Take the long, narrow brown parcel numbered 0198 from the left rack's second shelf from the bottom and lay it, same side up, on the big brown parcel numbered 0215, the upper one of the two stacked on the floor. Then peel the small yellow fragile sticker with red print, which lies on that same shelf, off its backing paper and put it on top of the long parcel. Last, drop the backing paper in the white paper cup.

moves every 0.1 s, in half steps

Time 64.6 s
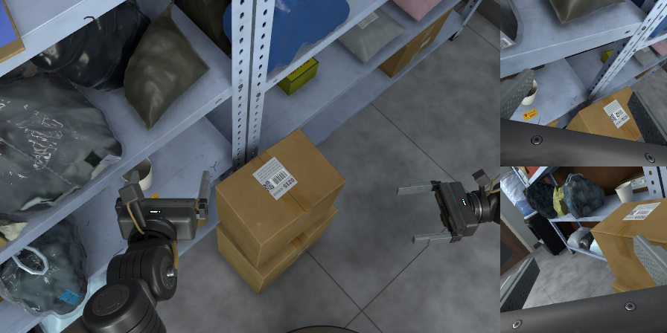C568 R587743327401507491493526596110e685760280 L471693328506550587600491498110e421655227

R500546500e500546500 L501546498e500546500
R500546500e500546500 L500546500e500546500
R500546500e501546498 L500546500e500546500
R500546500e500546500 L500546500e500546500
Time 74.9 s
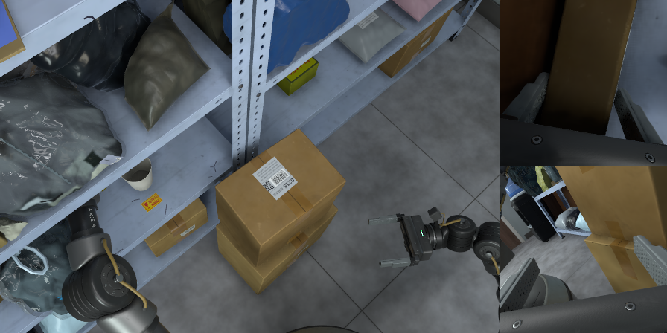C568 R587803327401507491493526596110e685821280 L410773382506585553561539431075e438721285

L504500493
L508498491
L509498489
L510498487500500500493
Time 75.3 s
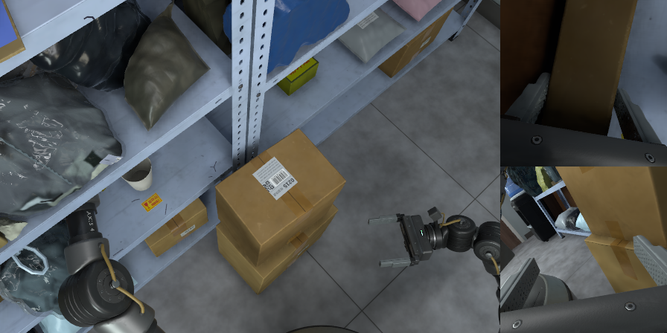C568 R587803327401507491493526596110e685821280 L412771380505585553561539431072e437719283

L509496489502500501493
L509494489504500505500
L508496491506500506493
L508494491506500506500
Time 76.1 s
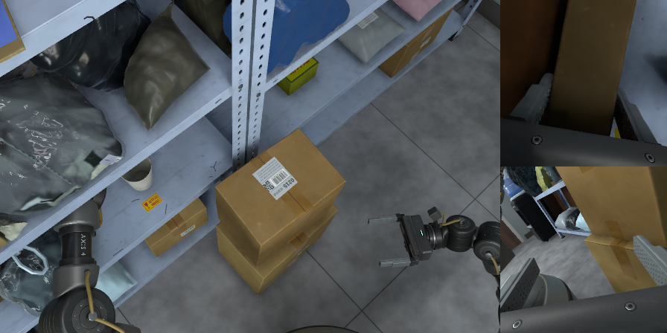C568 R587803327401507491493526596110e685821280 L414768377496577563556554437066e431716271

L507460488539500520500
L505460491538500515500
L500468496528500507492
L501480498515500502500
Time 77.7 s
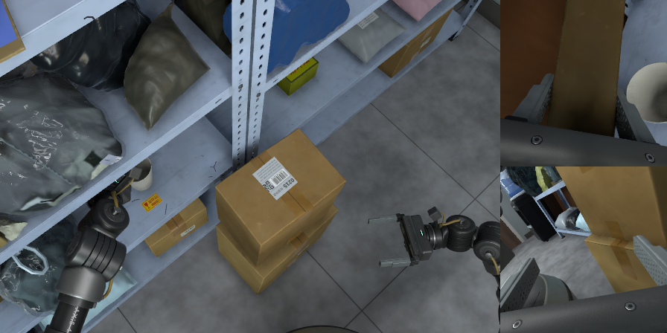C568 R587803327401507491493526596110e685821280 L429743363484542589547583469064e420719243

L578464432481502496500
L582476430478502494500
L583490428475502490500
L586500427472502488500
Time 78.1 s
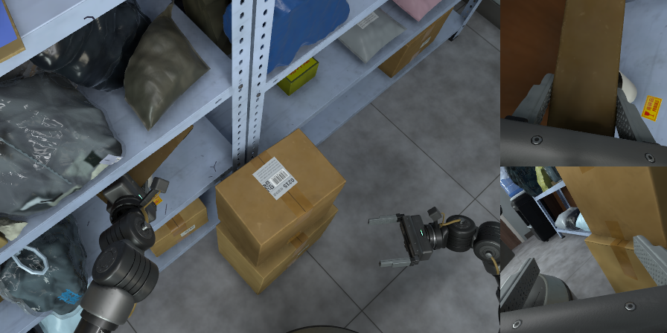C568 R587803327401507491493526596110e685821280 L445740349487556582550575457064e428707236

L586508427470502487500
L588514428470502487500e529472494
L585516429470502487500e522480499
L576516436473502487500e516486505
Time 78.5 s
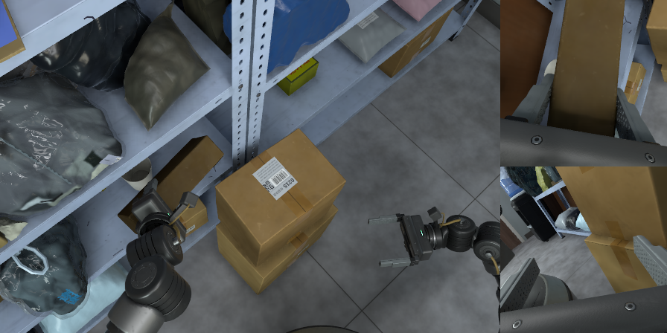C568 R587803327401507491493526596110e685821280 L462742335493572569555561442064e435700233

L559510449480502491500e508494509
L541508466485502494500e504498509
L521506484
hold
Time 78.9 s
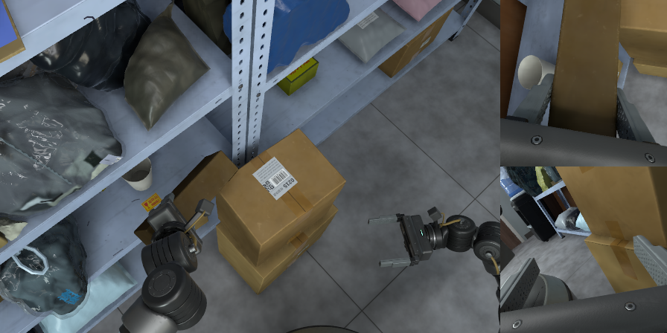C568 R587803327401507491493526596110e685821280 L469744329496578563556553437064e436699234

L501498498
hold
L501498498
R500496500 L500494500
R500484500e500486500 L500484500e500484500
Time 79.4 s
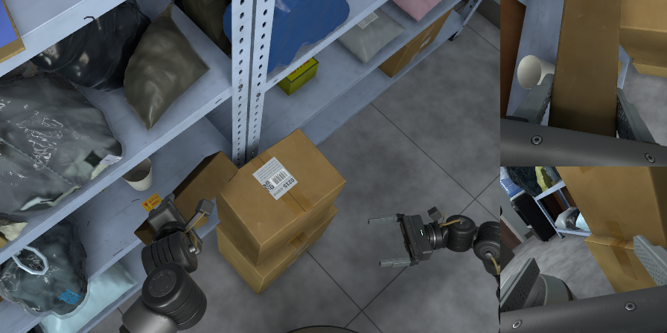C568 R587803327401507491493526596110e685821280 L469744329497578562556553436064e436699234

R500468500e500468500 L500468500e499468502
R500454500e500454500 L501452498e500454500
R500446500e501450503 L501442498e504450498
R500444500e501450503 L500442500e504450498
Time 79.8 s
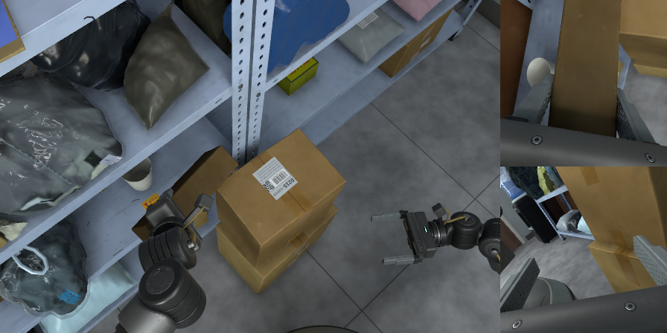C568 R587795327401507491493526596110e685813281 L469735329497578562556553436064e437691234

R501448498e502452501 L500446500e503452499
R501456498e501456498 L500454500e500456500
R500456500e500456500 L501454498e500456500
R500456500e500456500 L501454498e500456500
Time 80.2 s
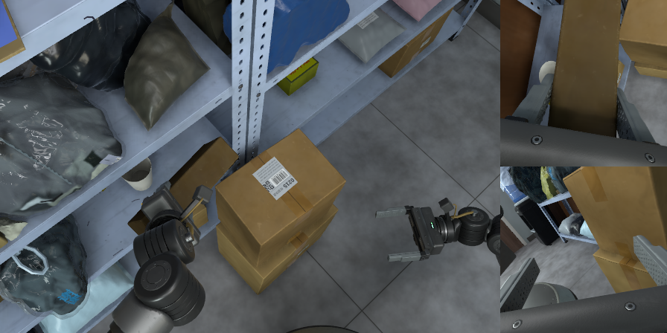C568 R587785327401507491493526596110e685803281 L469725329497578562556553436064e437682234

R500456500e500456500 L500454500e498456499
R500460500e499458497 L500458500e496458502
R500472500e500466496 L500470500e494464503
hold
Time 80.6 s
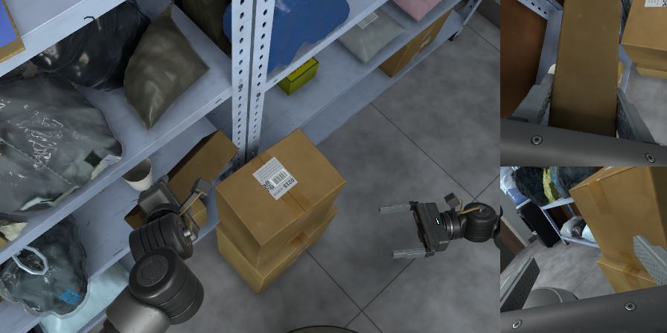C568 R587777327401507491493526596110e685795281 L469718329497578562556553437064e437674234

hold
hold
hold
hold
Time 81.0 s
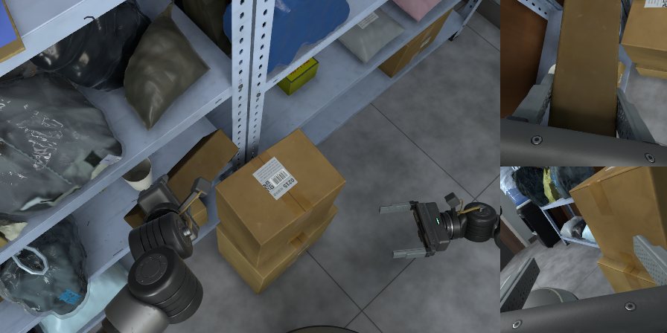C568 R587777327401507491493526596110e685794280 L469718329497578562556553436064e436673235

L514506499498502496500
L532518497493506492500
L556534502487512486500
L575544513484516479500
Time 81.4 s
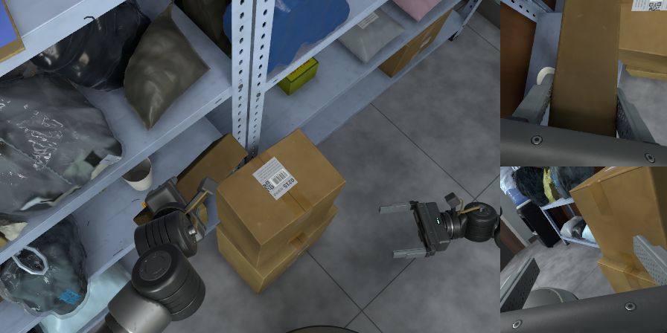C568 R587777327401507491493526596110e685794280 L475721329503581559556547432064e436673237

L589550526484516475500
L592550537488514472500
L593548542493512473500
L591544546494512471500
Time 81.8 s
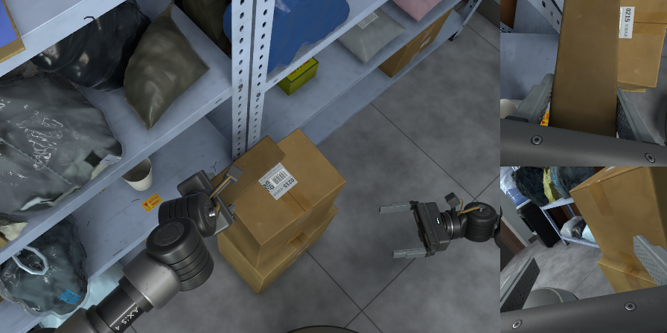C568 R587777327401507491493526596110e685794280 L493732335523584550556531423063e437675251

L593540547494512471500
L593538547494510471500
L588540544494510474500e513528581
L576542540494508478500e513530577
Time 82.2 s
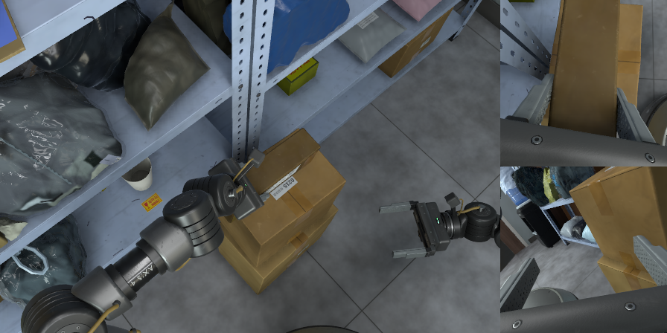C568 R587777327401507491493526596110e685794280 L511740344541580543554516418063e439679267

L553536528495506485500
L530528515
L513514505499502497500
hold
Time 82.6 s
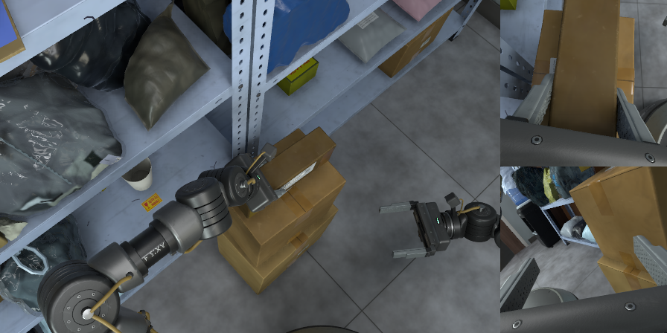C568 R587777327401507491493526596110e685794280 L518747348547579539553511416063e441682275

L500498500501500498500
hold
hold
L500504500
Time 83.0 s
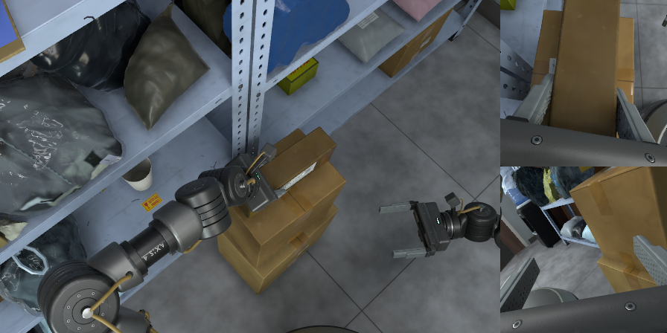C568 R587777327401507491493526596110e685794280 L518747348548579539553510416063e441683275

L500512500
L500520500
L500524500
L500522500
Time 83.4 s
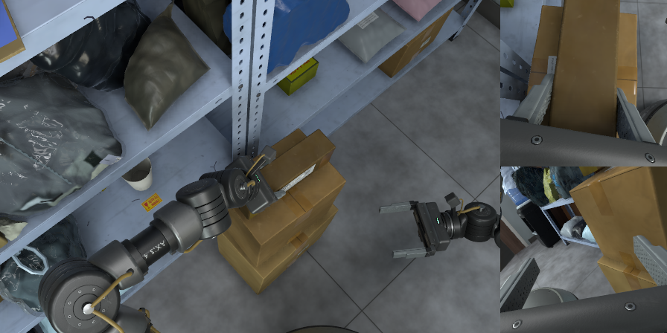C568 R587777327401507491493526596110e685794280 L518750349548579539553510416063e441684277

L500516500
L500508500
hold
hold
L500504500500500500517
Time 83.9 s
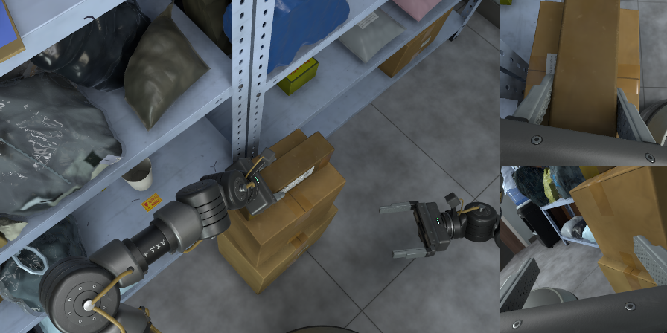C568 R587777327401507491493526596110e685794280 L518752349548579539553510416064e440685278

hold
hold
hold
hold
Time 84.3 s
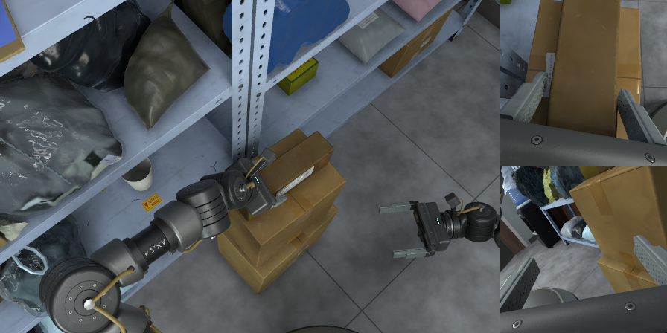C568 R587777327401507491493526596110e685794280 L518753349548579539553510416080e441685278

hold
L500498500
L496488495
L488476489
L475456479500496500500
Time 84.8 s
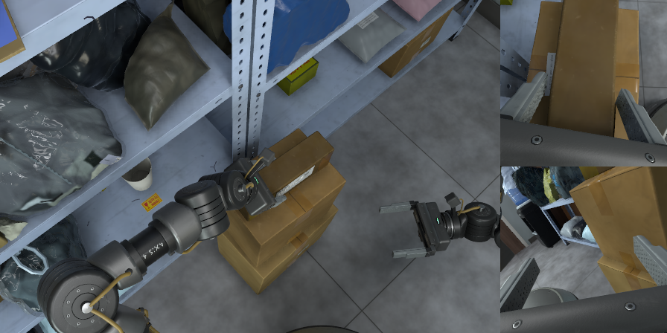C568 R587777327401507491493526596110e685794280 L518751348548579539553510416080e440684276

L463442472498492499500
L445440468497474498500
L427448467493456496500
L413466471492444498500
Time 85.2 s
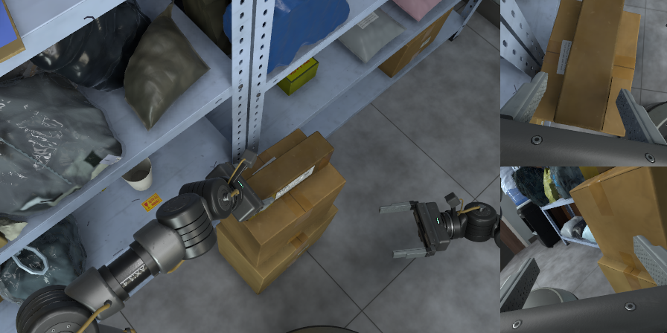C568 R587777327401507491493526596110e685794280 L507740342542579545566507425080e434682263

L404486479494440499500e476500445
L403508488494438499500e481504461
L402522494494438499500e486504471
L405534501493438500500e496500486
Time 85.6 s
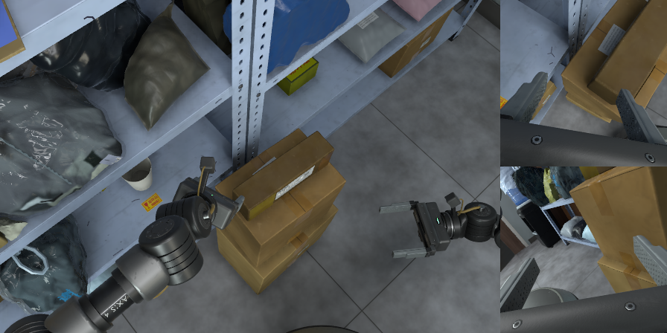C568 R587777327401507491493526596110e685794280 L488740339523580555590503458080e430683254

L410544504495438501500
L417554508496438500500
L422560511497438498500
L428564514497438498500
